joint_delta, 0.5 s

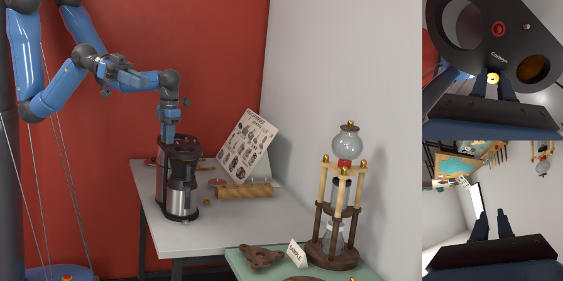R joints 30 -1 138 0 -59 0, 509 -464 545, 85 -49 -21, 50 87 0, 23. L joints -32 33 69 0 -102 -110, 543 -79 272, 0 0 -100, 61 -79 0, 26. Torso joints 845. Base. Camera 757 -1817 781, -3 96 -28, 100 5 7

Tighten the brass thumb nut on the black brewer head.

R500500501500500500500 L499500502499496364493 B500500500
